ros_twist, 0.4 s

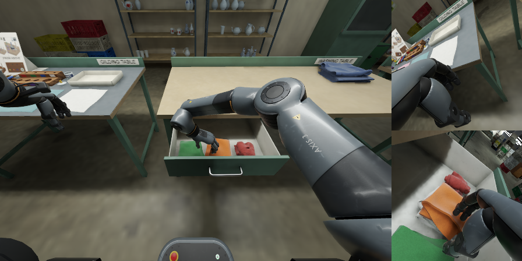R 549 -50 701, 4 -3 -100, -6 -100 2, 55, tips 17 11 124, 27 82 125, 6 82 124, -16 82 121. L 480 469 940, 0 1 -100, -90 -44 -1, 54, tips 17 -11 124, 27 -82 125, 6 -82 125, -16 -82 121. Base. Head 0 45. Camera 132 0 1237, 71 0 -71, 0 -100 0

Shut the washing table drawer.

right_twist: {linear: {x: 0.000, y: -0.004, z: 0.069}, angular: {x: -0.03, y: -0.02, z: 0.05}}
right_gripper: {position: 0.055}
right_thumb: {thumb_x: 0.000, thumb_y: 0.000, thumb_z: 0.000}
right_index: {index_x: 0.000, index_y: 0.000, index_z: 0.000}
right_middle: {middle_x: 0.000, middle_y: 0.000, middle_z: 0.000}
right_ring: {ring_x: 0.000, ring_y: 0.000, ring_z: 0.000}
left_twist: {linear: {x: 0.000, y: 0.000, z: 0.000}, angular: {x: 0.00, y: 0.00, z: 0.00}}
left_gripper: {position: 0.054}
left_thumb: {thumb_x: 0.000, thumb_y: 0.000, thumb_z: 0.000}
left_index: {index_x: 0.000, index_y: 0.000, index_z: 0.000}
left_middle: {middle_x: 0.000, middle_y: 0.000, middle_z: 0.000}
left_ring: {ring_x: 0.000, ring_y: 0.000, ring_z: 0.000}
cmd_vel: {linear: {x: 0.000, y: 0.000}, angular: {z: 0.000}}
head: {pan: 0.00, tilt: 0.00}
